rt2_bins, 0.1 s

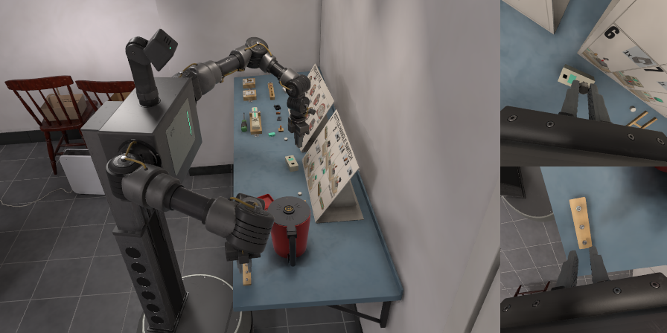R 346 -183 72, 0 0 -100, 96 28 0, 20. L 460 502 123, 0 0 -100, 58 -82 0, 16. Base. Camera 623 -1080 1219, -19 77 -61, 98 19 -7

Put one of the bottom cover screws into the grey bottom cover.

0 128 128 127 128 128 128 209 128 128 128 128 128 128 235 128 128 128
